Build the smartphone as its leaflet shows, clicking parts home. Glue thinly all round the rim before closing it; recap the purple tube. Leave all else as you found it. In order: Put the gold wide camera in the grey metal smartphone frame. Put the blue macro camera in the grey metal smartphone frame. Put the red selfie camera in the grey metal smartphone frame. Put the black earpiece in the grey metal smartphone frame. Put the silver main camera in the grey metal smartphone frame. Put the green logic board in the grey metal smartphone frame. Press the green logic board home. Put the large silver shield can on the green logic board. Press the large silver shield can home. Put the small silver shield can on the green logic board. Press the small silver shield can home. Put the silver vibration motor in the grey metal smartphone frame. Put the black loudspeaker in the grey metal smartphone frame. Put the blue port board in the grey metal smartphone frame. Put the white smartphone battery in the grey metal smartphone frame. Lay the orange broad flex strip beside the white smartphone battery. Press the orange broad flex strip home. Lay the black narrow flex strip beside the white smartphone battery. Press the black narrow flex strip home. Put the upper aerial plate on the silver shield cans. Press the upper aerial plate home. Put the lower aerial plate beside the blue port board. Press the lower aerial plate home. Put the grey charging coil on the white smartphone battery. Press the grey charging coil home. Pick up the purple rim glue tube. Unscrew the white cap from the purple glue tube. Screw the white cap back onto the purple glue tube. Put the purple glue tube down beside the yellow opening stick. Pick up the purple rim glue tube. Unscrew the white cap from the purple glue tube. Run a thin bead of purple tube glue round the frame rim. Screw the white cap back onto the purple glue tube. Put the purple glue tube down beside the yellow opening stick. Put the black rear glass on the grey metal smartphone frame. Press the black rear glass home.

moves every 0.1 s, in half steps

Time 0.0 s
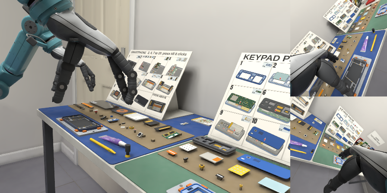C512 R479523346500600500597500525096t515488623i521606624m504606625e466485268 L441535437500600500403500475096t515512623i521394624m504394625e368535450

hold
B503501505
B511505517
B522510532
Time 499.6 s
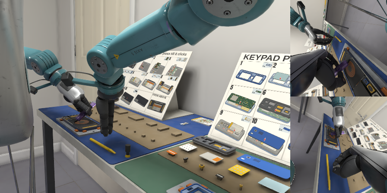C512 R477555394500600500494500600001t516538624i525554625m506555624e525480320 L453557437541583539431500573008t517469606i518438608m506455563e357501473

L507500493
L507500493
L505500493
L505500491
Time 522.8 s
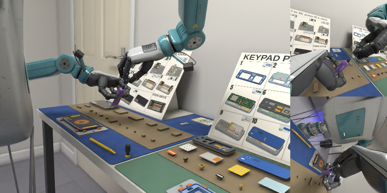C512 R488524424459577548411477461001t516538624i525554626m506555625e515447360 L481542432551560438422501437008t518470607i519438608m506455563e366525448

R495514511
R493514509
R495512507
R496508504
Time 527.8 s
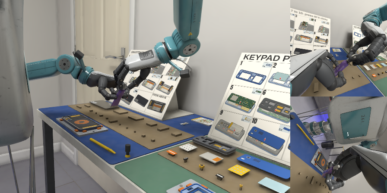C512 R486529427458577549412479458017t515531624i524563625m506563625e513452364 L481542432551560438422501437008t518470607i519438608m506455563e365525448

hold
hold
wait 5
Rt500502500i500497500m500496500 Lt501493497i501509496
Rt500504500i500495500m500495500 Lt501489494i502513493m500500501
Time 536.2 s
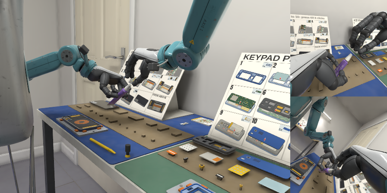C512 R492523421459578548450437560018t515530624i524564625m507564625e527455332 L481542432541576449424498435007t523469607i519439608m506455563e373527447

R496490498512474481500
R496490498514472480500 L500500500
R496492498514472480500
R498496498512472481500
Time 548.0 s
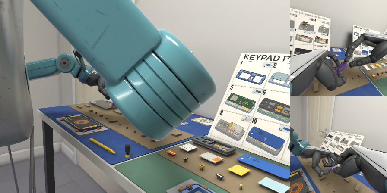C512 R484530427461577550548471583000t515539624i525554626m506554625e505513312 L481542432551560438422500437007t519468606i522439608m506455563e366526447

R498498500489522513500 Lt503488495i498515491
R498498500489520513500
R498500500489520513500t501512496i497492497m500495498
R498500500489520513500t502513496i497491496m499493497 Lt503487494i503513494
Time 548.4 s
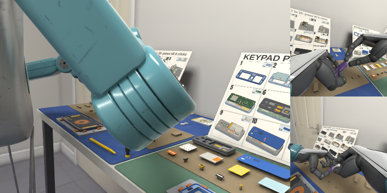C512 R484530427461577550563483576000t514539624i524554626m507555625e501517314 L481541432551560438422500437007t519469607i518439608m506455563e366526447

R498500500489522513500t502514495i497490496m499492497
R498500500489522513500t502515495
R498500500489520513500e492506521 Li501513492
R498500500489518513500
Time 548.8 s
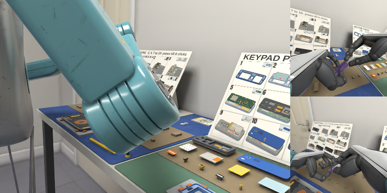C512 R484530427461577550575495566000t514539624i524554625m506554625e498519318 L481542432551560438422500437007t520469607i521439608m506455563e366526447

R498500500493512509500t502513495i498491496m500494497
Rt502510497i498492497m500495498
hold
hold
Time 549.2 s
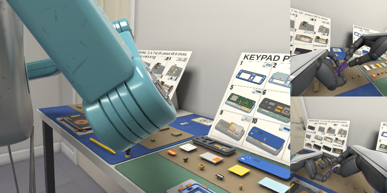C512 R484530427461577550579500562000t515539624i524554625m506554625e497520320 L481542432551560438422500437007t520469607i522439608m506455563e366526447

Rt501506498i499496499m500498499
Rt500501500i500500499m500500499
Rt500499500i500501500m500501500
Rt500498500i500501500m500502500
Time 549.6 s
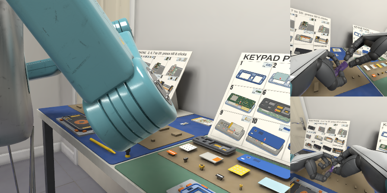C512 R484530427461577550578500562003t515538625i525556626m506555625e497520320 L481542432551560438422500437007t520469607i522439608m506455563e366526447

Ri500502500m500502500
Rt500497499i500502499m500503500
Rt500493500i500509500m500509501
Ri500509499m500510500
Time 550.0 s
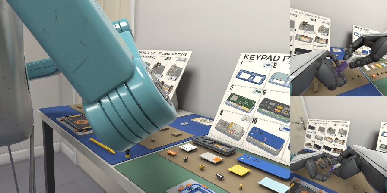C512 R483530427461577550578500562013t514533624i525561625m506561625e497520320 L481541432551560438422500437007t521469607i522439608m506455563e366526447

Ri499509500m501508500
Ri499502500m501503500
Rt501499500i499499501m500499500
Rm500498500
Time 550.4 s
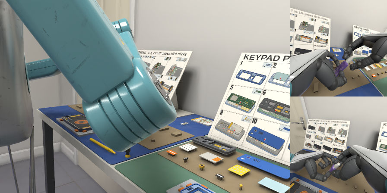C512 R484530427461577550578500562020t515530624i524565625m506565625e497520320 L481541432551560438423500437007t521469607i522439608m506455563e366526447

hold
hold
R502500502504496498500
R502500502507488491500
R502500500509482487500
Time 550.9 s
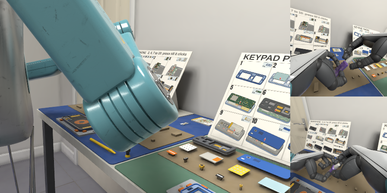C512 R484530427461577550576497565019t515530624i524565626m506564625e498519319 L481541432551560438423500437007t521469607i522439608m506455563e366526447

R502498502511480487500
R502500502511480487500
R500500500511478487500
R500500500510478485500
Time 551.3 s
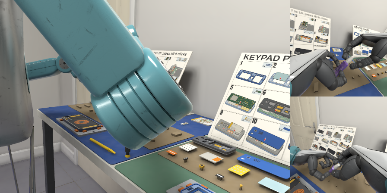C512 R484530427461577550565484575019t515530624i524565626m506564625e501516315 L481542432551560438423500437007t521469607i522439608m506455563e366526447

R500500500511478487500
R500500500511480487500
R502500498511480487500
R500500498511478487500
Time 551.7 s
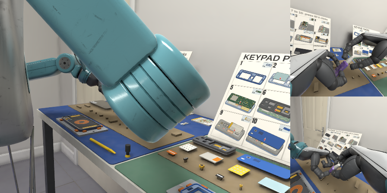C512 R484530427461577550550472582019t515530624i524565626m506564625e505513312 L481542432551560438423500437007t521469607i522439608m506455563e366526447

R502500500511478487500
R500500502511478487500
R500500500511478487500
R500500500511478487500
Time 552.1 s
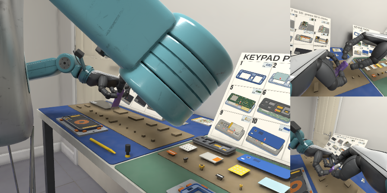C512 R484530427461577550533462586019t515530624i524565626m506564625e510507311 L481542432551560438423500437007t521469607i522439608m506455563e366526447

R500500500511480487500
R500500500511480487500
R500500498511478487500
R500500500511478487500
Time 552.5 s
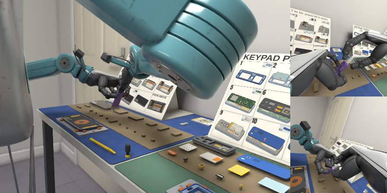C512 R484530427461577550516452586019t515530624i524565626m506564625e516499312 L481542432551560438423500437007t521469607i522439608m506455563e366526447

R500500500511478487500
R500500500511478487500
R502500500510480485500
R500500500508480485500e526428539
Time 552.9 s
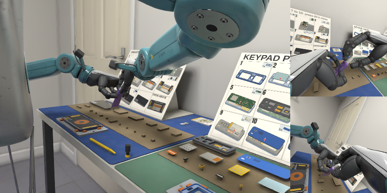C512 R484530427461577551498444583019t515530624i524565626m506564625e523485318 L481542432551560438423500437007t521469607i522439608m506455563e366526447

R500502500509478487500
R500500500509478487500
R500500500511478487500
R500500500511478487500 Lt502486493i499513493
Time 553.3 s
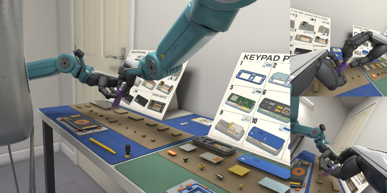C512 R484530427461577550480439577019t515530624i524565626m506564625e526473326 L481542432551560438423500437007t521469607i522439608m506455563e366525447

R500502498508478485500
R500502500508478485500
R500500500511478487500
R500500500511480487500 Li501512494
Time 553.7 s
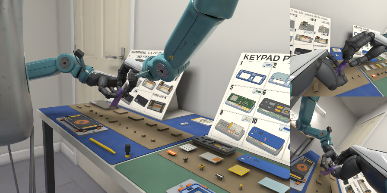C512 R484530427461577550462437567019t515530624i524565626m506564625e526468332 L481542432551560438423500437007t522469607i519439608m506455563e366525447

R500500500511480487500
R500500500511478487500
R500500502509478487500
R500500502508480485500
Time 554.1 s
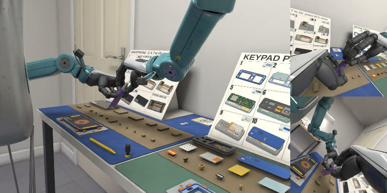C512 R484530427461577550446437555019t515530624i524565626m506564625e526465337 L481542432551560438423500437007t522469607i518439608m506455563e366525447

R500500500510480485500
R500500500511478487500
R500500500511478487500 Lt499487493
R500500502511480487500
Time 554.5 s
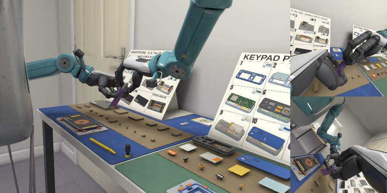C512 R484530427461577550432439541019t515530624i524565626m506564625e525463341 L481542432551560438423500437007t522469607i518439608m506455563e366525447

R500500500510480485500
R500500500510478485500
R500500500511478487500
R500500502511480487500e491486529
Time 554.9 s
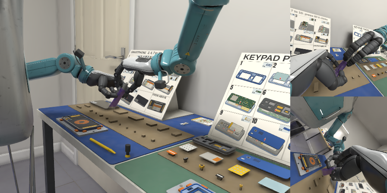C512 R484530427461577550421444525019t515530624i524565626m506564625e523462345 L481542432551560438423500437007t522469606i518439608m506455563e366525447

R500500502509480487500
R500500502508478485500
R500500500510478485500
R500500500511478487500
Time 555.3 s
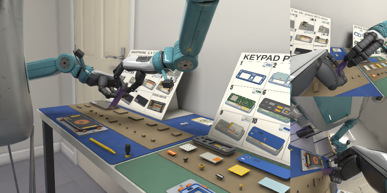C512 R484530427461577550413451508019t515530624i524565626m506564625e521460350 L481542432551560438423500437007t522469606i518439608m506455563e366526447

R500500500511480487500 Lt498487494
R500500500511480487500
R500500500510478485500
R500500500510478485500
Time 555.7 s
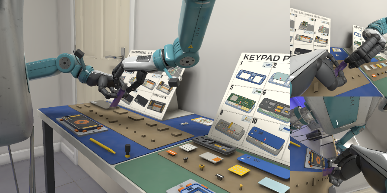C512 R485530427461577550409460491019t515530624i524565626m506564625e520458354 L481542432551560438423500437007t520469607i518439608m506455563e366526447

R500500502511480487500
R500500500509480487500
R502500500508478485500
R500498500510478485500
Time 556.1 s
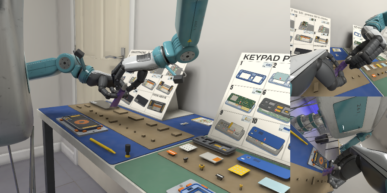C512 R485530427461577550408470474019t515530624i524565626m506564625e517455359 L481542432551560438423500437007t520469606i518439608m506455563e366526447

R500500502511480487500
R500500500509484489500
hold
hold
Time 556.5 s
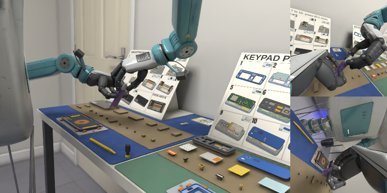C512 R485530427461577550410479462019t515530624i524565626m506564625e514452363 L481542432551560438423500437007t520469606i518439608m506455563e366526447

hold
hold
hold
R501500506488500503500
R503500510479500508500
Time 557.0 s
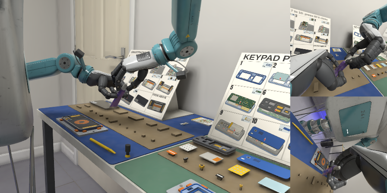C512 R485530428460579546410476464019t515530624i524565626m506564625e513452364 L481541432551560438423500437007t520469606i518439608m506455563e366526447

R503500510483500506500
hold
hold
hold
R500500500
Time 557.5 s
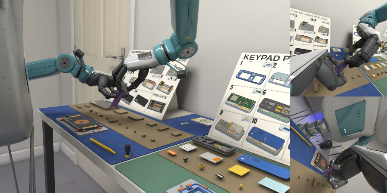C512 R485530429458581542411472465019t515530624i524565626m506564625e511455367 L481541432551560438423500437007t520469606i518439608m506455563e366526447

hold
Lt499488494i502513493
Rt500504500i500494500m500495500
hold
Rt500504500i500494499m500495500
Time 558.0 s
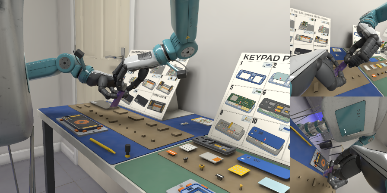C512 R485530429459581542411472465013t515532624i524560626m506561625e511455367 L481542432551560438423500437007t518469606i518439608m506455563e366526447

Rt500504500i500493499m500495500
Rt500504500i500494500m500495500
Rt500504500i499500500m500495500
Rt500499500i499501500m500495500
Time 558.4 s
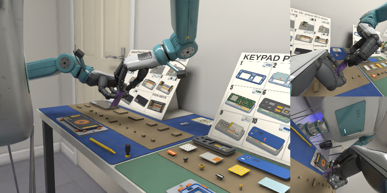C512 R485530429458581542411472465006t515535625i524557626m506555625e511455367 L481542432551560438423500437007t518469606i518439608m506455563e366526447

Rt500502499i499497499m500499500
Rt500508497i499492498m500498498
Rt501514496i499490497m499496497
hold
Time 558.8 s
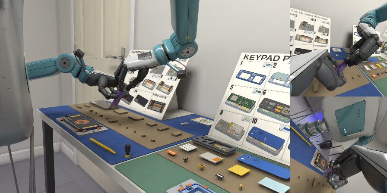C512 R485530429458581542411472465003t515536624i524556626m506554625e511455367 L481542432551560438423500437007t518469606i518439608m506455563e366526447

hold
R500500500493512507500i497491497
R500500500485524514500t503511496i497490497
R500500498484532518500t504512496i497489496e523514469
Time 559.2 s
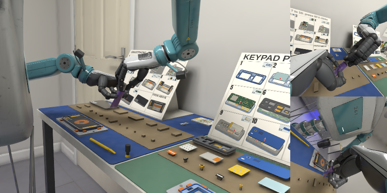C512 R485530429458581541409467474000t513539624i525556626m506551623e512455365 L481541432551560438423500437007t518469606i518439608m506455563e366526447

R498500498484532518500
R500500498484532518500i497488496
R500500500484532516500e521510466
R500500500484532516500t505510497i497490496m500499500
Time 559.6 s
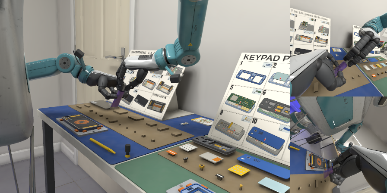C512 R485530428458581541411454500000t513539624i525555626m506551623e517457359 L481541432551560438422500437007t518468606i518439608m506455563e366525447

R500500500486532518500
R500500500486532518500
R500500500484532518500
R500500500484532516500
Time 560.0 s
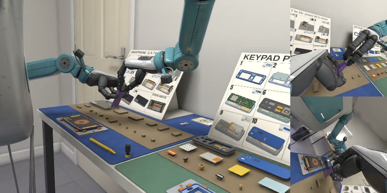C512 R485530428458581541420445526000t513538624i525555626m506551624e520458353 L481542432551560438422500437007t518468606i518439608m506455563e366525447

R500500500484532516500
R500500500484532518500t506511497i497490496
R500500500484534518500
R500500498484532516500
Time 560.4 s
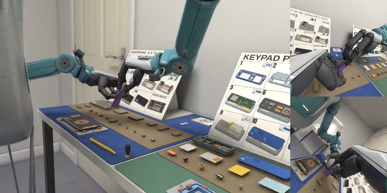C512 R485530428458581541436441550000t513538624i525555626m506551624e523459347 L481542432551560438422500437007t518468606i518439608m506455563e366525447

R498500498484532516500
R498500500486532516500
R500500500486530516500
R500500500491518511500t507511496i497489496m501500500
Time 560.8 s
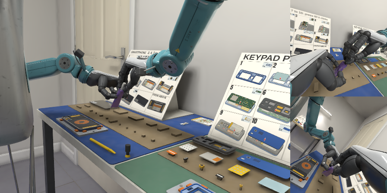C512 R485530428458581541457442569000t513538624i525555626m506551624e525460340 L481541432551560438422500437007t518468606i518439608m506455563e366525447

Li503514492
R500500500500502500500
hold
hold
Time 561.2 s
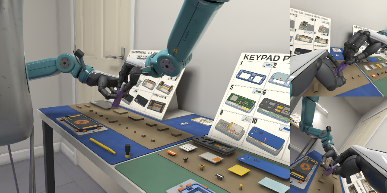C512 R485530428458581542460443571000t515538624i525556626m507552624e525461339 L481542432551560438422500437007t518468606i519439609m506455563e366525447

hold
R500500502495512507500
R500500502487524513500
R500500500484532516500
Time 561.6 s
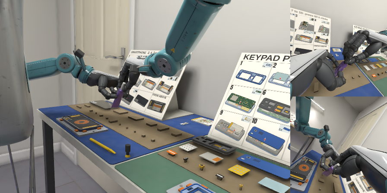C512 R485530428458581542469444577000t515538624i525556626m507552624e526462336 L481542432551560438423500437007t518468606i519439609m506455563e366525447

R500502500484532516500i496487495
R500502500484532516500
R498500500486530518500
R498500498486530518500
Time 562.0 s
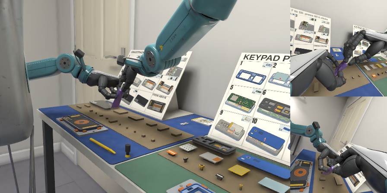C512 R484530428458581542494452587001t515538624i524556626m507551624e526472327 L481542432551560438423500437007t518468606i519439609m506455563e366525447

R498502498484530516500t506511496m500501501
R500502498484530516500t506512496
R502500500486532516500t506514495i497486494
R500500502486534516500t506516494i497485494m500499500
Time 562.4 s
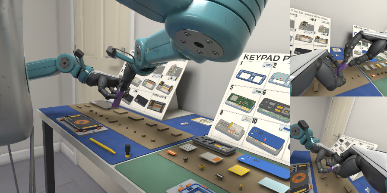C512 R484530428458581541518463591001t515538624i524556626m506551624e520493317 L481542432551560438422500437007t517468606i519439609m506455563e366525447

R500500502484534516500t507517494
R500500502484532516500
R500500502486530516500
R498500502486530516500
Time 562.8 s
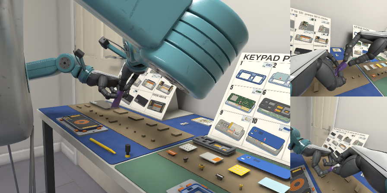C512 R485530428458581541542477588000t516539624i525555626m506552625e514502316 L481542432551560438423500437007t518468606i519439609m506455563e366525447

R498500500484532516500
R498500500484532516500
R498500502486532516500
R498500502486530516500t505515494m500496498
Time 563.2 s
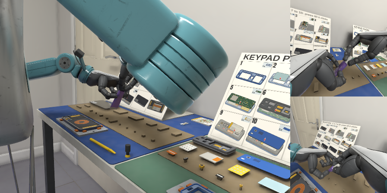C512 R485530428458581542564493577000t516539624i525554626m506553625e510507319 L481541432550560438422500437006t518468605i519439609m506455563e366525447

R498500502486528516500
R498500500489518511500
Lt500490497i502515491
hold
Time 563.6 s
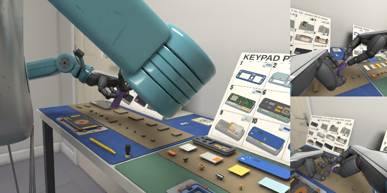C512 R485530428458581542574503567000t516539624i525554626m507553625e508509323 L481541432550560438422500437006t518467605i518438609m506455563e366525447

hold
Rt504511496i496490496m499497499
R498500502500500500500t501504499i499497499m500499500
Rt500499500i500501500m500501500
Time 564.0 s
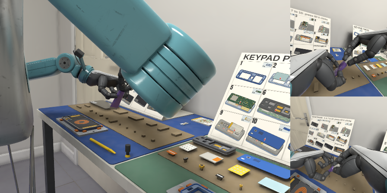C512 R484530428458581542573503568000t515539624i525555626m506553625e508509323 L481541432550560438422500437006t518467605i518438609m506455563e366525447

R500500500t501499500m501501500
Rt501498500i500502500m500502500
Rt501498500i500502500m500503500
Rt500494500i501508500m500508500
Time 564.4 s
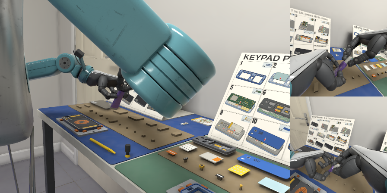C512 R484530428458581542574503568005t516536624i526557626m506555625e508509323 L481541432551560438422500437006t517468605i518438609m506455563e366525447

Rt500493500i500510499m500511500 Li504515490
Rt500495500i498507499m500510500
Rt500498500i498502499m500503500
Ri498499500
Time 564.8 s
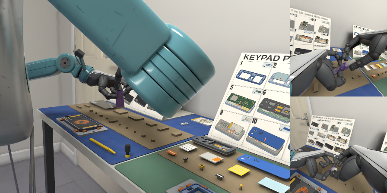C512 R484530428458581542573503568025t516526625i524565625m506566625e508509323 L481542432551560438423500437005t517468606i529441608m506455563e366525447

Rt498505499
Rt498506499 Lt503490496
Rt498507499
R506498499t498508499 Lt504490495i492514490
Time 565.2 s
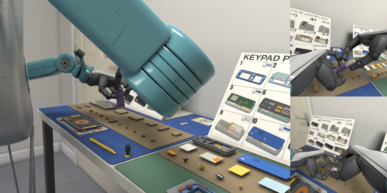C512 R484530428458581542573503568023t516526625i523564625m506565625e508509323 L481542432551560438423500437005t517467606i529441608m506455563e366525447

R511484491
R520470480t499507498
R534472456t501500500 Li501515490
R545482435t501497500m500499500
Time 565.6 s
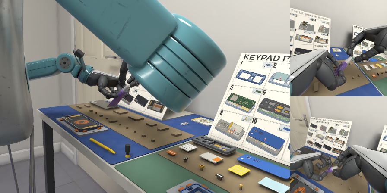C512 R488526424458581542574503568016t514534623i523564625m506565625e511506319 L481541432551560438423500437006t520468606i521439609m506455563e366525447

R554496420t501496501
R554506416500498500500 Li494515489
R546514421495494494500
R535516432491488487500 L500500498502500500500t505490496
